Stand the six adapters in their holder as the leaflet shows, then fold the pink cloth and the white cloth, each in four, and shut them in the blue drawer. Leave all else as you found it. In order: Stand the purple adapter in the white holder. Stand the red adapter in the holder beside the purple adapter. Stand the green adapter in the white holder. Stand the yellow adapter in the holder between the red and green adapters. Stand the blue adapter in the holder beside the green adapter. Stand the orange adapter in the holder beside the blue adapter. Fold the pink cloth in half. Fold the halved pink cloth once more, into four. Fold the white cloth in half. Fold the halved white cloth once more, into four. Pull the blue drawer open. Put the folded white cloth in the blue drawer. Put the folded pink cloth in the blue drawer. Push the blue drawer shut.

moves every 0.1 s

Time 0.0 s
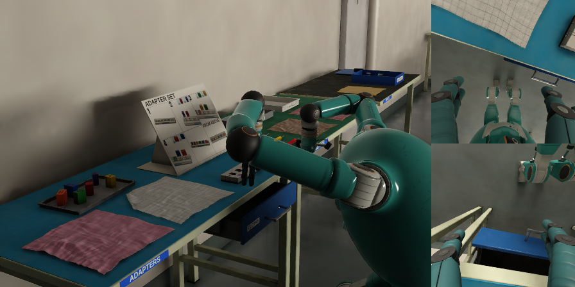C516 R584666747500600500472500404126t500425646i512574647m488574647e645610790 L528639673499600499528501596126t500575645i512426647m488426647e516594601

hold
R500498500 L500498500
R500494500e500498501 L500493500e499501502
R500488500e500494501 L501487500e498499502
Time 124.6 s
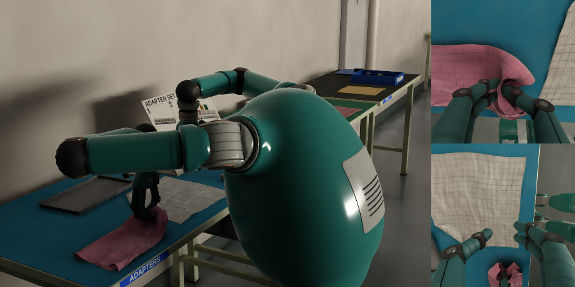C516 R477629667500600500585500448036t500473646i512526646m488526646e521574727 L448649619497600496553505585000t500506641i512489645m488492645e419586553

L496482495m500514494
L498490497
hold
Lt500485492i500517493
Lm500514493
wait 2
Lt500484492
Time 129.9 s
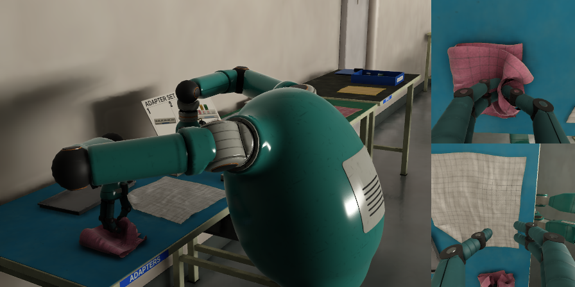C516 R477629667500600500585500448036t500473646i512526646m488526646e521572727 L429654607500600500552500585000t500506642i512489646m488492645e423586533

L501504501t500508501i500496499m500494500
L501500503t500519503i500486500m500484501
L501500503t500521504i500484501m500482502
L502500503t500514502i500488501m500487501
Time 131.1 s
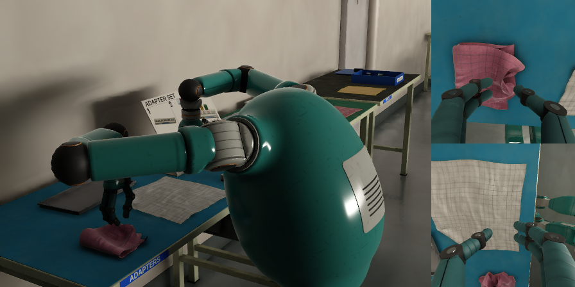C516 R479629672500600500585500448036t500473646i512526646m488526646e526572730 L431645610500600500547500588035t500526645i512475647m488475647e422583536

R510498520 L518473522500469499500
R511498523 L522479528500464500500e494493535
R512498525 L524485530499462500500e494494538
R513498526 L525488531499461499500
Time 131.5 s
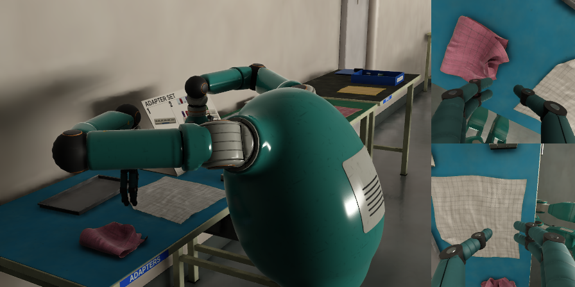C516 R484628681500600500585500448036t500473646i512526646m488526646e537571734 L440635621500600500498500600035t500526645i512475647m488475647e419580549

R513498526 L526488530500461499500
R511498524 L525488531500461500500
R510498520 L525489530500462500500
R508499517 L524489529500463500500
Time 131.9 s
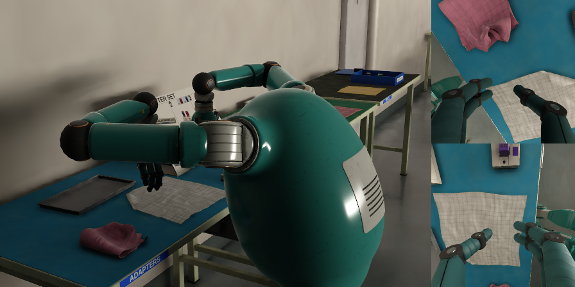C516 R489627692500600500585500448036t500473646i512526646m488526646e549570737 L451630634500600500444500583035t500526645i512475647m488475647e419579567

R507499514 L522490526500466499500
R505499511 L517493520500474499500
R504499508 L511495514500482500500
L505497507500491500500
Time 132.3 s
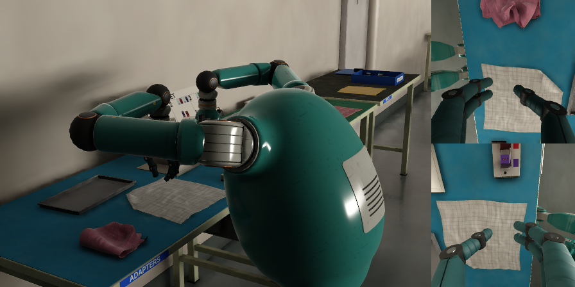C516 R492627697500600500585500448036t500473646i512526646m488526646e554569737 L459627643500600500416500555035t500526645i512475647m488475647e422577579

hold
R500500500
hold
hold
hold
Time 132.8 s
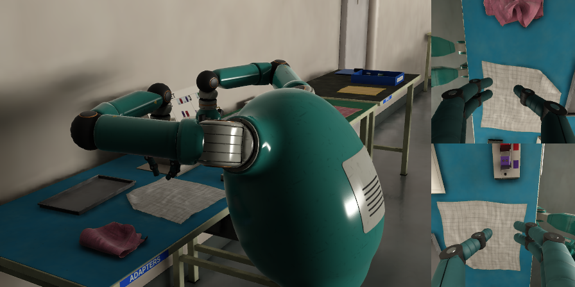C516 R492627697500600500585500448036t500473646i512526646m488526646e555569737 L459627644500600500415500553035t500526645i512475647m488475647e422577579

R503507498 L503507498
R507515495500501500500 L508516496
R513524492499501499500 L513525494500501500500
R518531489499502499500e506507501 L517531492
